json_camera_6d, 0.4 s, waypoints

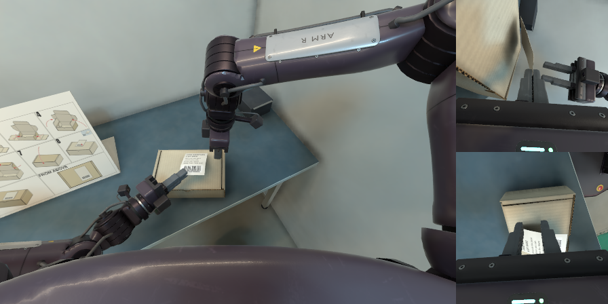R -31 -4 550, -10 56 83, 0 83 -56, 26. L -135 66 544, 67 -56 50, 0 -67 -74, 0. Base. Head 0 56. Camera 1413, 0 -55 -83
{"right": {"position": [-0.031, -0.004, 0.550], "rotation": [0.995, 0.057, 0.079, -0.003, 0.829, -0.559], "gripper": 0.026}, "left": {"position": [-0.135, 0.066, 0.544], "rotation": [-0.746, -0.494, 0.446, -0.001, -0.669, -0.743], "gripper": 0.000}, "base": [0.000, 0.000, 0.000], "head": [-0.001, 0.979]}

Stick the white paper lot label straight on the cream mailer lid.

{"right": {"position": [-0.035, -0.013, 0.554], "rotation": [0.995, 0.056, 0.082, -0.001, 0.832, -0.555], "gripper": 0.026}, "left": {"position": [-0.134, 0.066, 0.544], "rotation": [-0.746, -0.493, 0.448, -0.002, -0.670, -0.742], "gripper": 0.000}, "base": [0.000, 0.000, 0.000], "head": [-0.002, 0.979]}
